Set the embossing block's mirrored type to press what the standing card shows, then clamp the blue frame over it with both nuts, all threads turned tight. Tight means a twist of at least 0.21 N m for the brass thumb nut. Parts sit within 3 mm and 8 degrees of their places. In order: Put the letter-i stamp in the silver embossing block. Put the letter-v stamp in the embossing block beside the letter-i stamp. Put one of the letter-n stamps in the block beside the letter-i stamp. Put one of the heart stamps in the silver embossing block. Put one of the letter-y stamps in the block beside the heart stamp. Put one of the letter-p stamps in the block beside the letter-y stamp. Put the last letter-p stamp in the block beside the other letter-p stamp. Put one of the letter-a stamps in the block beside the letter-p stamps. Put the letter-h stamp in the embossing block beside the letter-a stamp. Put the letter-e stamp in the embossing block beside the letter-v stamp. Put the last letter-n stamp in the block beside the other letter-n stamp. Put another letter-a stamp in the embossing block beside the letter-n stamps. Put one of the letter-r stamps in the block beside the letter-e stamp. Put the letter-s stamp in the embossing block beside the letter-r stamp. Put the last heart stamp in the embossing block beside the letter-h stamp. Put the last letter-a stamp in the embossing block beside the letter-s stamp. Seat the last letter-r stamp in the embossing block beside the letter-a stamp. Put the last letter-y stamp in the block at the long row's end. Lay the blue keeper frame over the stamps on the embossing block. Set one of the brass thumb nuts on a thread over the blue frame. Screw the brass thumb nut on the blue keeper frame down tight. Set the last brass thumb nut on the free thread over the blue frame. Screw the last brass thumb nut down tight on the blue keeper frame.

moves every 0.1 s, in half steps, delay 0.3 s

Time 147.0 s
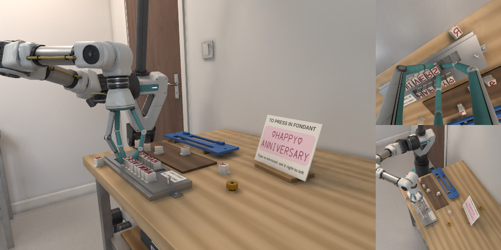C511 R452558437502600499546500589030t500478700i517510699m481511700e365481461

Rm500500499
R501494504t500498499i502501500m498500499
R502478506500496500500
R502458512500490500500t500499500
R504448530498470501500i501501500
R510452552499448503500
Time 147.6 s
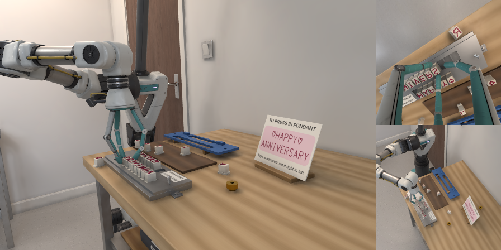C511 R452557437502600499545500589038t500474699i522512699m478512699e365481461

R513470574499424503500
R517484585501410502500e504494501
R515494592501402502500e508496499
R516496594501400502500e510494499
R519498595501400502500
